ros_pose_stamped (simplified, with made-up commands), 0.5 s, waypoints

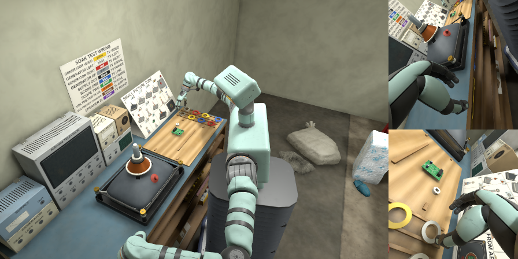R 448 -574 864, 0 2 -100, 53 85 2, 54, tips 13 6 104, 20 72 106, 5 73 105. L 378 464 954, -1 0 -100, -37 93 0, 36, tips 13 -15 104, 20 -63 106, 6 -64 105. Base. Camera 133 874 1868, 12 -77 -63, -99 -16 0
right_pose: {position: {x: 0.4477, y: -0.5740, z: 0.8641}, orientation: {x: -0.274, y: -0.962, z: -0.011, w: 0.003}}
right_gripper: {position: 0.0539}
right_thumb: {thumb_x: 0.0126, thumb_y: 0.0061, thumb_z: 0.1045}
right_index: {index_x: 0.0199, index_y: 0.0723, index_z: 0.1055}
right_middle: {middle_x: 0.0053, middle_y: 0.0727, middle_z: 0.1053}
left_pose: {position: {x: 0.3779, y: 0.4639, z: 0.9535}, orientation: {x: 0.190, y: -0.982, z: 0.000, w: 0.003}}
left_gripper: {position: 0.0361}
left_thumb: {thumb_x: 0.0129, thumb_y: -0.0148, thumb_z: 0.1044}
left_index: {index_x: 0.0200, index_y: -0.0632, index_z: 0.1056}
left_middle: {middle_x: 0.0055, middle_y: -0.0638, middle_z: 0.1054}
base: {forward: 0.0000, left: 0.0000, turn_left: 0.000}

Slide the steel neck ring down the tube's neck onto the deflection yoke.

right_pose: {position: {x: 0.4459, y: -0.5803, z: 0.8075}, orientation: {x: -0.270, y: -0.963, z: 0.001, w: 0.000}}
right_gripper: {position: 0.0542}
right_thumb: {thumb_x: 0.0126, thumb_y: 0.0063, thumb_z: 0.1045}
right_index: {index_x: 0.0199, index_y: 0.0724, index_z: 0.1055}
right_middle: {middle_x: 0.0054, middle_y: 0.0725, middle_z: 0.1052}
left_pose: {position: {x: 0.3780, y: 0.4640, z: 0.9534}, orientation: {x: 0.190, y: -0.982, z: 0.000, w: 0.004}}
left_thumb: {thumb_x: 0.0131, thumb_y: -0.0145, thumb_z: 0.1044}
left_index: {index_x: 0.0200, index_y: -0.0633, index_z: 0.1056}
left_middle: {middle_x: 0.0055, middle_y: -0.0639, middle_z: 0.1054}
